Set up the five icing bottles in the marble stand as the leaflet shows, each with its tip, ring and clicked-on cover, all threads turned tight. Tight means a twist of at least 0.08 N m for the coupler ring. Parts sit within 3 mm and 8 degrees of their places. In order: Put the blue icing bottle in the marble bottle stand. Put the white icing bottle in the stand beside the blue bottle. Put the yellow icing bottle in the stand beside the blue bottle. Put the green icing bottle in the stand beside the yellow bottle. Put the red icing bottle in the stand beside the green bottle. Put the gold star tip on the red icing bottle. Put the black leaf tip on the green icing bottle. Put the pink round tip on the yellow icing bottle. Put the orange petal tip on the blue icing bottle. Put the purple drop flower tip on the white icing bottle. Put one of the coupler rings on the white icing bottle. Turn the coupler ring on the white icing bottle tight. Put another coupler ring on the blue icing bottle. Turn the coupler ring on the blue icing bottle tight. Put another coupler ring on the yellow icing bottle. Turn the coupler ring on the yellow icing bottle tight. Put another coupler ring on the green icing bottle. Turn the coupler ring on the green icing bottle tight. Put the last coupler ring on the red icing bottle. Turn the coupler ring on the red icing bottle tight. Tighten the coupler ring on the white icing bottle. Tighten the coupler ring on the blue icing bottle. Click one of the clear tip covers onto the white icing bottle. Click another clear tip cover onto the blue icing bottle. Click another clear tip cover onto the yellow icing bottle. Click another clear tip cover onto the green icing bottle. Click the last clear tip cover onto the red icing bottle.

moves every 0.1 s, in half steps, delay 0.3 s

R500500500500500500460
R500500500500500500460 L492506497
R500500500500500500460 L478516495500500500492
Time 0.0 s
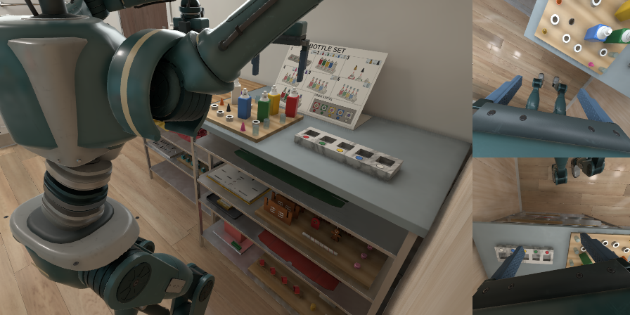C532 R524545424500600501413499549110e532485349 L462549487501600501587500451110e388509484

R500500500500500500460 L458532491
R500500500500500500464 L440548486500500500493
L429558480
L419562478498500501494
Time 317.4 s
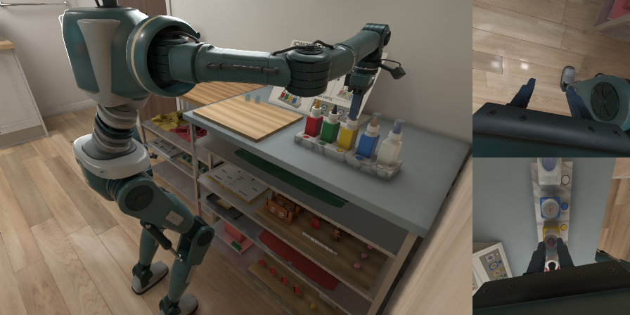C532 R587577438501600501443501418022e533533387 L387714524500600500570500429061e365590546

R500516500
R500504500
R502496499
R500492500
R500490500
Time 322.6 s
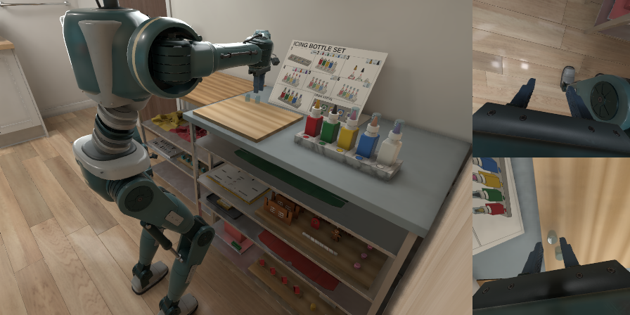C532 R525593544500600500442500418033e515539470 L387714524500600500570500429061e365591547

R496528500
R497540499
R499544498
R500538500
R500526500
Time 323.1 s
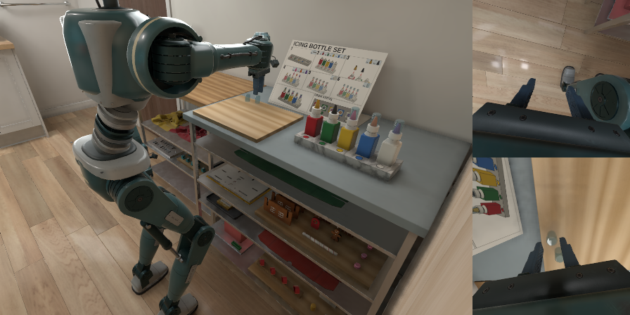C532 R525596544500600500442500419033e515540469 L387714524500600500570500429061e365591547

hold
R500502500
hold
R500500500500500500480
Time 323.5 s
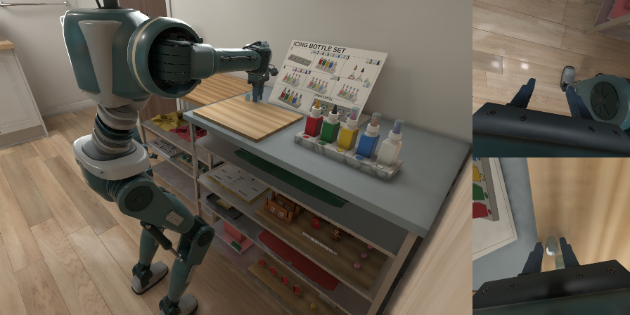C532 R524604544500600500442500419033e514544470 L387713524500600500570500429061e365591547

hold
R500500500
hold
hold
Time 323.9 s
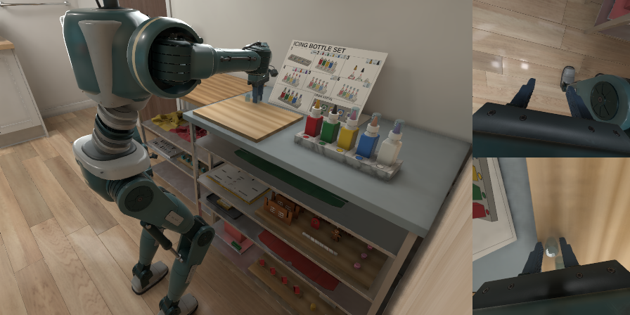C532 R524604544500600500442500419028e514544470 L387714524500600500570500429061e365591547

hold
R500484500
R503470496
R518464478
R533466458
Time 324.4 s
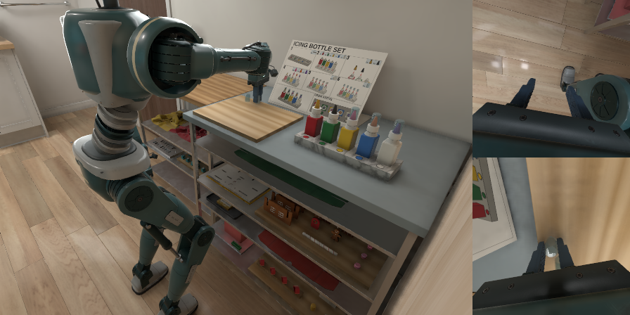C532 R524604544500600500442500419023e514544470 L387714524500600500570500429061e365591547

R551464439
R560468425
R565470417
R563470417
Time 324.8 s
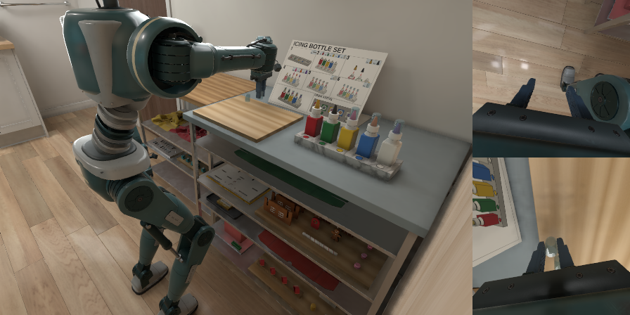C532 R528597539500600500442500419023e519541464 L387714524500600500570500429061e365591547

R565468417
R561472418
R558472417
R558470411
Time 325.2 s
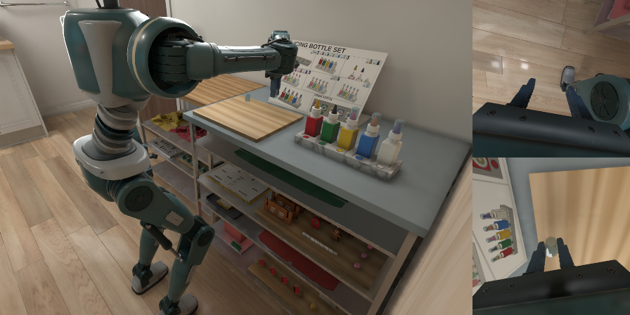C532 R542590522500600501442501419023e531538447 L387714524500600500570500429061e365591547

R553468411
R551470410498498501500
R547470407
R542470405
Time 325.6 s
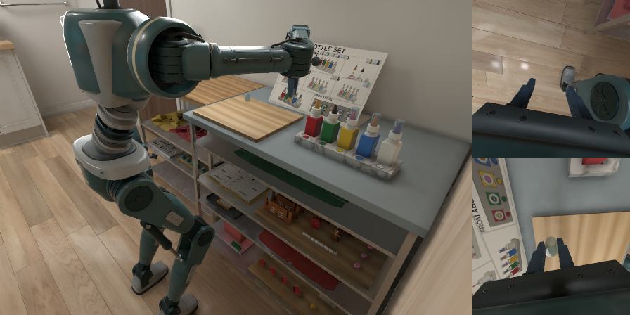C532 R557583500500600501442501419023e537535426 L387714524500600500570500429061e365591547

R536470402
R533470401
R531470401
R528472405
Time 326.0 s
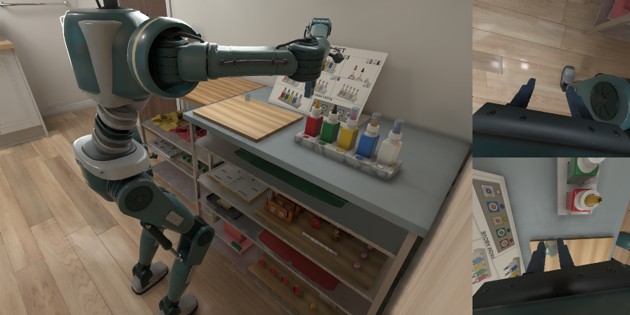C532 R566577482500600500443500418023e538533413 L387714524500600500570500429061e365591547

R525476416
R519484432
R514494454
R510502473
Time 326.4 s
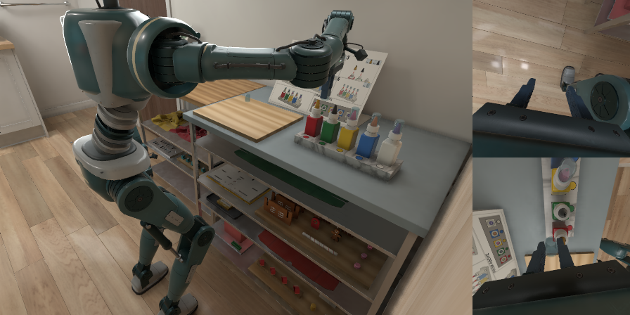C532 R573570460500600500443500418023e536532397 L387714524500600500570500429061e365591547

R504504489
R501502497
hold
hold
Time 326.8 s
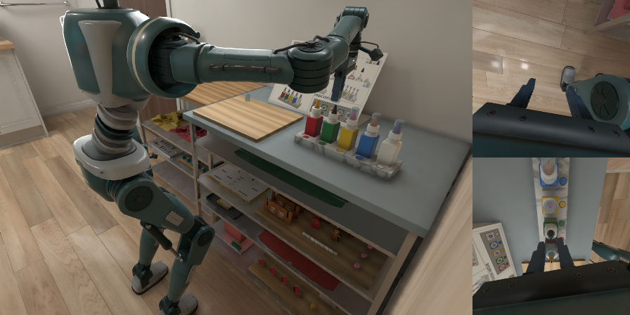C532 R576568449500600500443500418023e534531390 L387713524500600500570500429061e365591547

hold
R501512502
R504524503
R503530501
R500530500
R500524500e497500495
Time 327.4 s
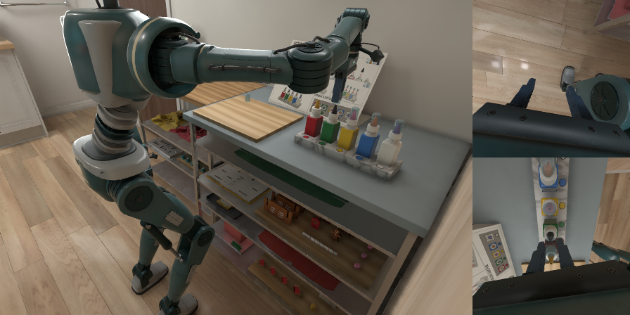C532 R576570449500600500443500418023e534532389 L387713524500600500570500429061e365591547

R500520500
R500518500
R499520498
R499524498
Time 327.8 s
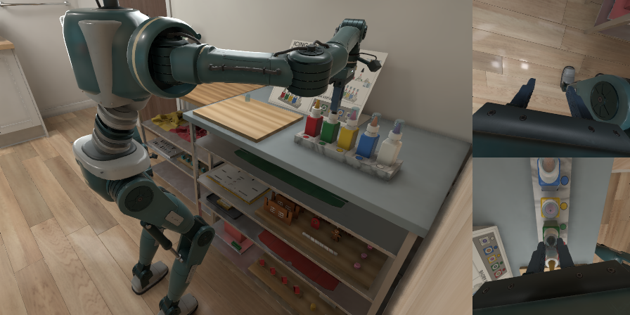C532 R577576449500600500443500418023e534533389 L387713524500600500570500429061e365590546

R499528498
R500528500
R500526500
R500516500
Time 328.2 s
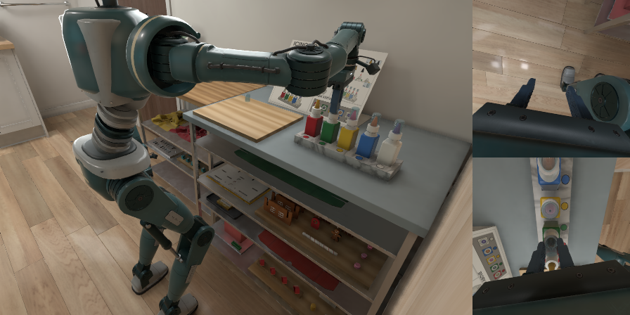C532 R576577449501600501443501418023e534533388 L387714524500600500570500429061e365590546

R502504499
R500496500
R500490500
hold
hold
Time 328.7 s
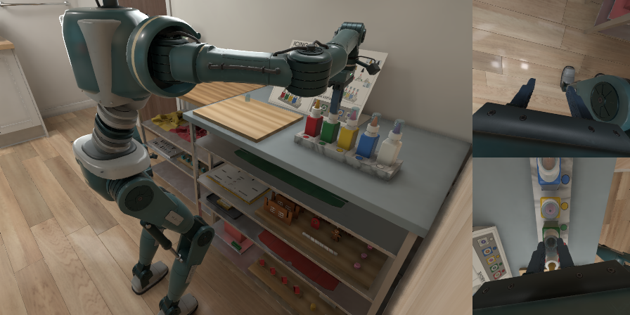C532 R577577449500600500443500418023e534533388 L387714524500600500570500429061e365590546

hold
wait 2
R499502498
R499506498
R500506500
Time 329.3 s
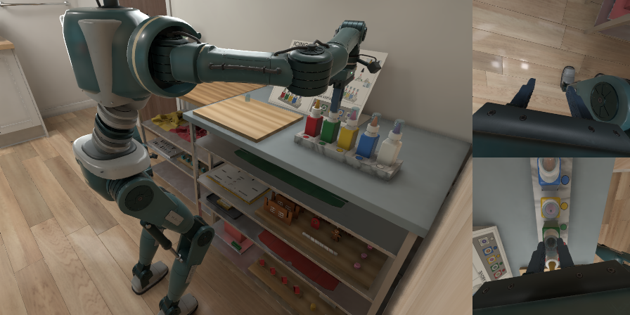C532 R577576449500600500443500418023e534533389 L387713524500600500570500429061e365590546

R500502500500500500510
hold
hold
hold
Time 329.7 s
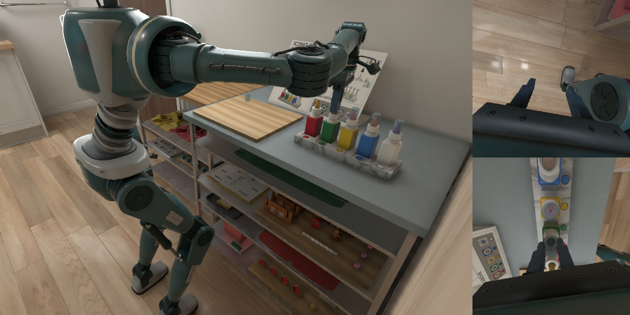C532 R577577449500600500443500418023e534533388 L387713524500600500570500429061e365590546

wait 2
R500484500
R498466501
R495458509501500502500
R488462521
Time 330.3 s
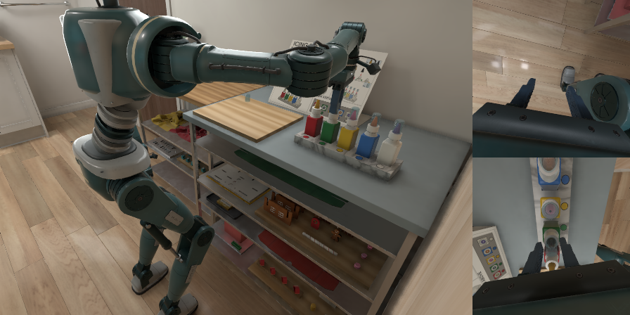C532 R577577449500600500443500418033e534533388 L387713524500600500570500429061e365590546

R473478546501502502500
R457498569502506504500
R447512585503506505500
R441518592505506506500e511498552
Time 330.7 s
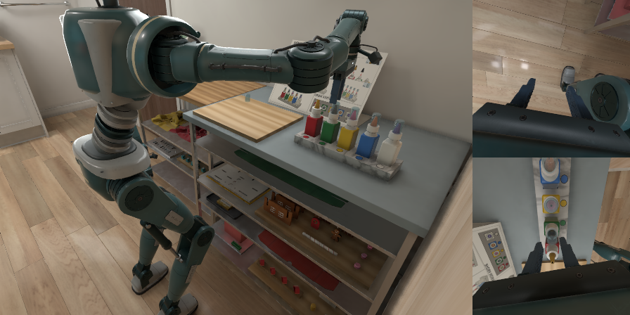C532 R575569451499600501443500418033e534531390 L387713524500600500570500429061e365590546

R442520593505506506500e510498555
R442520593504506505500e509506562
R440522594504506505500
R441524592504506505500
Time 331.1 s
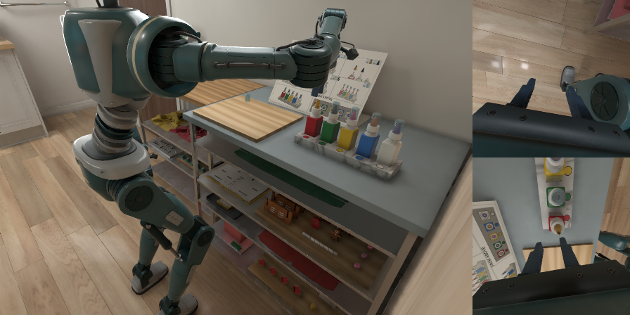C532 R564571469495600503439500420033e537531400 L387714524500600500570500429061e365591547

R440522594505506506500
R442522593505506506500
R442520593506506504500
R443520591506506504500
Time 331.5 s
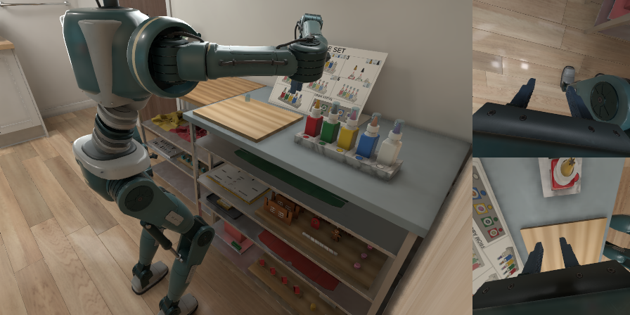C532 R551575490492600506436500423033e538533414 L387714524500600500570500429061e365590546

R442522593504506505500
R443522595504506505500
R442520593506506504500
R441520592506506504500
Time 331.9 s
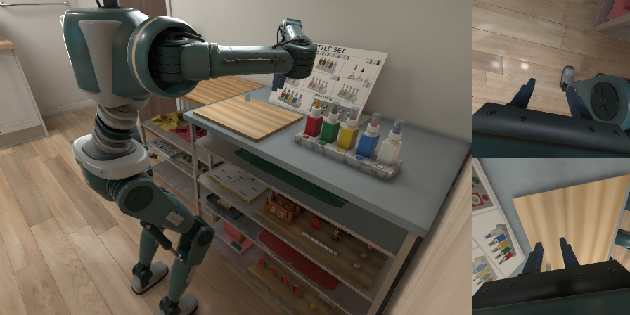C532 R538580510489599510432500426033e536536431 L387713524500600500570500429061e365590546

R441522592506504504500
R446522587506504504500
R453522575504506505500
R465524558504504503500
